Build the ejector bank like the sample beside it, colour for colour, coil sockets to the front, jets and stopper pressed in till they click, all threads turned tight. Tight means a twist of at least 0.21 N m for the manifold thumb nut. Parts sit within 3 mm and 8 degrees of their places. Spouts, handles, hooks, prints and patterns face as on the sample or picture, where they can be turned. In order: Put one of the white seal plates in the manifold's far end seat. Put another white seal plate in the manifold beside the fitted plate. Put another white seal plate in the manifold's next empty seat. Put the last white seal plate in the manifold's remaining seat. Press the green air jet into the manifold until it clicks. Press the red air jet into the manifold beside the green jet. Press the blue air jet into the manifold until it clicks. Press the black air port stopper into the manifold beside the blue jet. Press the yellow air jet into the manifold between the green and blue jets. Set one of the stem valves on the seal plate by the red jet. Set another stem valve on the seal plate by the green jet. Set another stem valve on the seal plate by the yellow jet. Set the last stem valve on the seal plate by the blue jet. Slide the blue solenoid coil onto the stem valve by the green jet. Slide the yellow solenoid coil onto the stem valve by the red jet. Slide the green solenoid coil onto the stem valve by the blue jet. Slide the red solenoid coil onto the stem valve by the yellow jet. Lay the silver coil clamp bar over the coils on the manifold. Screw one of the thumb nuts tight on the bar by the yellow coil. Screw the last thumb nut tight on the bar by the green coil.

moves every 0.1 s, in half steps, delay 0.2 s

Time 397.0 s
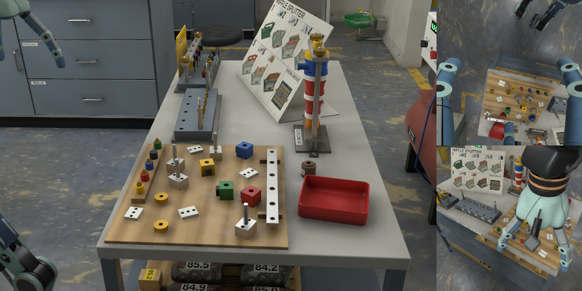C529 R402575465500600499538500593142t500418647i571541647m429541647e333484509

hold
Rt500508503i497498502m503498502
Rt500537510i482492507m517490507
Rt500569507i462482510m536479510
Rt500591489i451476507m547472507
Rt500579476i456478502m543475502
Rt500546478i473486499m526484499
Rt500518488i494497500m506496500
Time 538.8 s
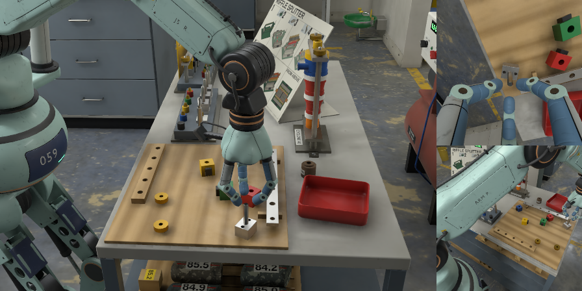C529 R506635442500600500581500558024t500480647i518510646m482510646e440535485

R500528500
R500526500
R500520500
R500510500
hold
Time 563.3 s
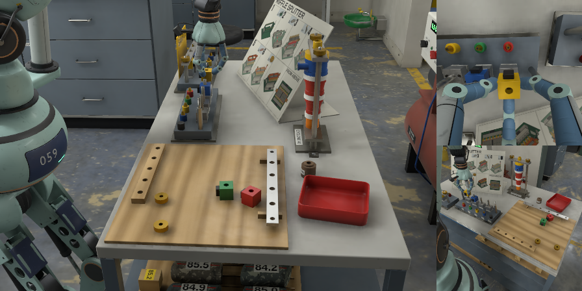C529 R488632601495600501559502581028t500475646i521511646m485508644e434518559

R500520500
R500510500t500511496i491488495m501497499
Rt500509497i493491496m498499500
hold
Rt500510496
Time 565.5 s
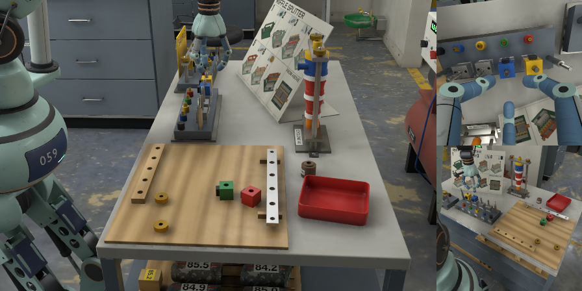C529 R489622585496600501568502573046t500469647i527515646m473515647e430510551

R508504395499524498500
R507508396499522498500
R507510396497522499500
R508514398497522499500
R509514397497524499500
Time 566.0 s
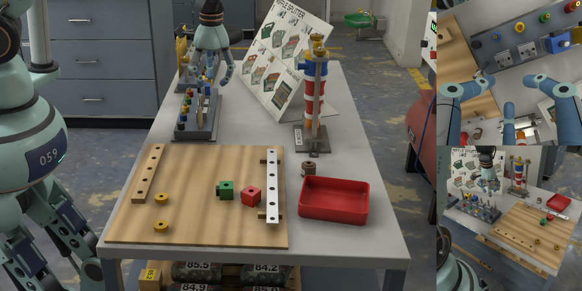C529 R491622557497600501582502557048t500468647i527515646m472516647e428505537

R508514395497524499500
R508516395499522498500
R508516398499522498500
R507516396497522499500
R509518397497522499500
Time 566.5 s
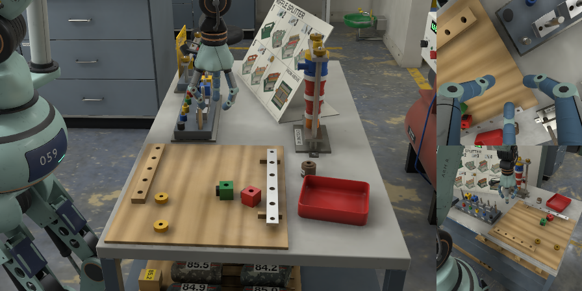C529 R493626528498600501593501538048t500468647i527516646m472516647e429506525

R510520398499522498500
R508524398499524498500
R508524398499522498500
R507530400499522498500
R508534402497522499500
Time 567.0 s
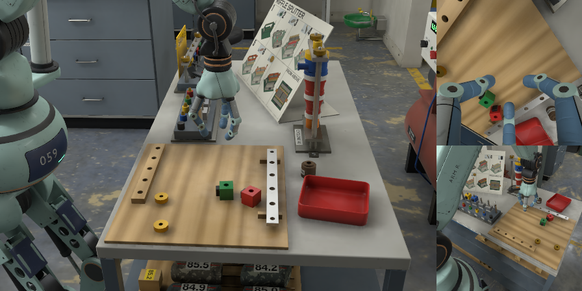C529 R495632500499600501599501517048t500468647i527516646m472516647e432510513

R507542414498520501500
R505548426500516500500
R503544452499510498500
R501536477
R501520493
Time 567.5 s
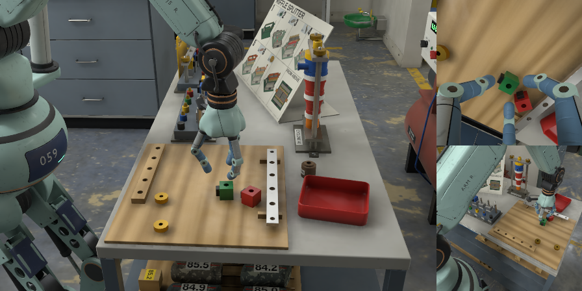C529 R496642477499600501600501500048t500468647i527516646m472516647e437519501

hold
hold
hold
R498510501
R496522502
R498528501
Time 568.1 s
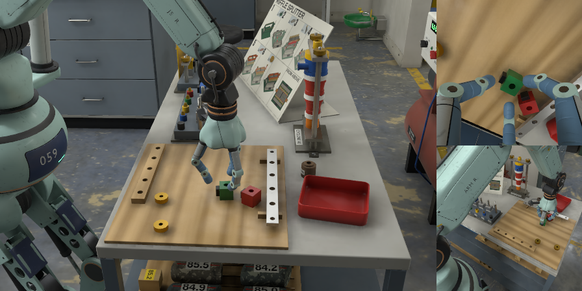C529 R496646475500600500600500499048t500468647i527516646m472516647e439522499

R500524500
R500514500
hold
hold
Rt500506500i495498500m505497500
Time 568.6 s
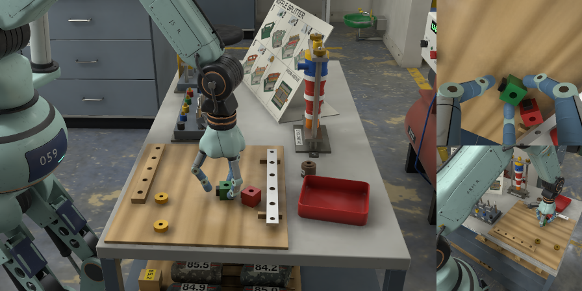C529 R496652475500600500600500499048t500468647i527516646m472516647e441526498

Rt500512500i490495500m510494500
Rt500512500i490495500m510494500
Rt500502499i498499499m503499499
Rt500503497i494496496m507497496
Rt500508495i487493493m513493493
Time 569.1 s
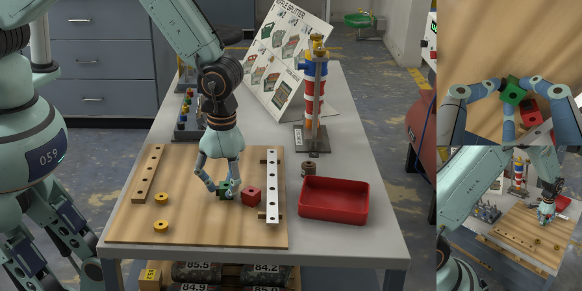C529 R496652475500600500600500499033t500477647i522513647m478512648e441526498

Rt500511495i484492492m516492492
Ri485493493
hold
Ri485493494
hold
R500496500
R499484503
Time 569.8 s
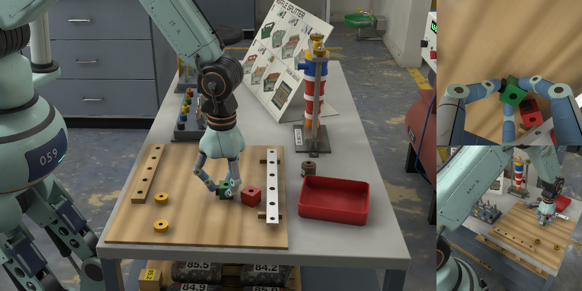C529 R496652475500600500600500499031t500478645i521512645m479511646e441526498

R497470511
R494454535
R490442560
R486442578500502500500
R483448589
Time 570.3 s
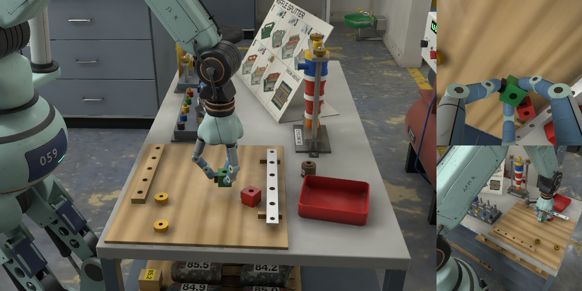C529 R495644480500600500600500499031t500478645i521512646m479511646e439521501

R483454594501502502500
R482456596501502502500
R482460596500504500500
R482462599
R482464599503502501500i484494493
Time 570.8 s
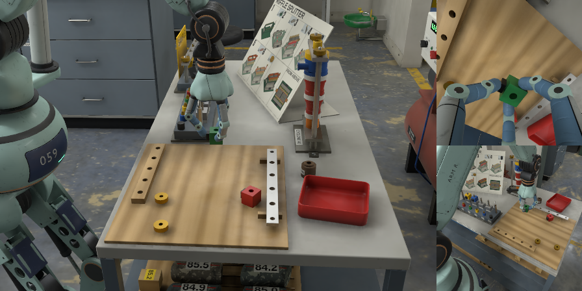C529 R491631505500600500600500497031t500478645i521512646m479511646e431508513

R483466598503502501500
R484468600501504502500
R484470603
R481476602503502501500
R483480601502502499500
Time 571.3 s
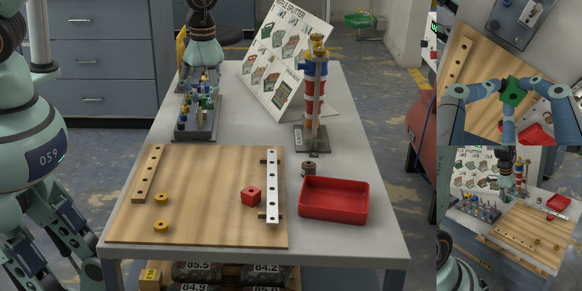C529 R487622532500600500600500494031t500478645i521512646m478511646e423501525

R484496596502502499500
R486512586t500509497m516494493
R490524556501502502500
R495526528
R498518508
